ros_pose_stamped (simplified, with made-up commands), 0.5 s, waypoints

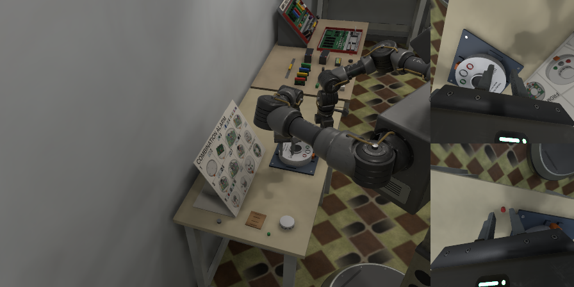R 563 -180 45, 0 0 -100, -82 58 0, 30. L 551 72 97, 0 0 -100, 64 77 0, 36. Base. Camera -306 984 1227, 64 -41 -65, -60 -79 -9
right_pose: {position: {x: 0.5634, y: -0.1799, z: 0.0453}, orientation: {x: 0.460, y: -0.888, z: 0.002, w: 0.002}}
right_gripper: {position: 0.0301}
left_pose: {position: {x: 0.5513, y: 0.0723, z: 0.0968}, orientation: {x: -0.342, y: -0.940, z: 0.001, w: 0.000}}
left_gripper: {position: 0.0357}
base: {forward: 0.0000, left: 0.0000, turn_left: 0.000}

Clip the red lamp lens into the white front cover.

right_pose: {position: {x: 0.5635, y: -0.1787, z: 0.0432}, orientation: {x: 0.455, y: -0.890, z: 0.002, w: -0.003}}
left_pose: {position: {x: 0.5385, y: 0.1158, z: 0.0989}, orientation: {x: 0.023, y: -1.000, z: 0.001, w: -0.001}}
base: {forward: -0.0002, left: 0.0000, turn_left: -0.001}
